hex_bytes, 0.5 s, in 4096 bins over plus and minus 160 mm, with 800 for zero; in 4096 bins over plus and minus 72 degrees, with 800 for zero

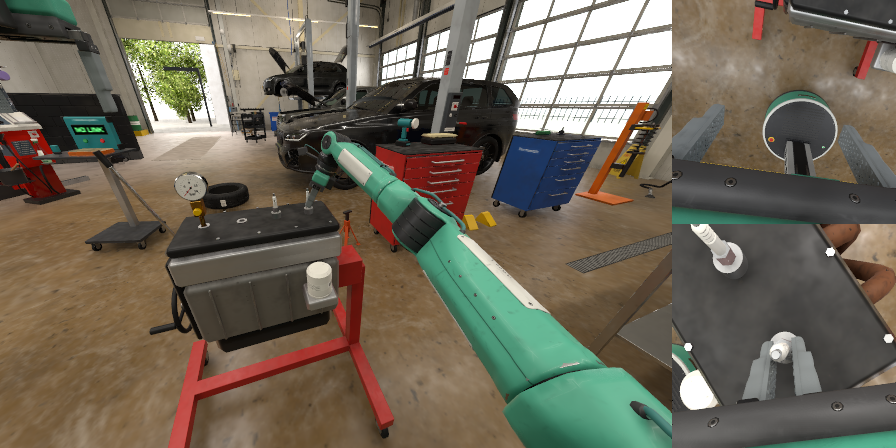R -90 296 714, -44 90 3, 9 1 100, 16. L -401 -1 364, 0 100 0, 95 0 32, 110. Camera 336, 0 47 88, 100 0 0

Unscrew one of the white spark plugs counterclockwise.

8057E57DE7007F5A0AAAF8008008008008007FF000
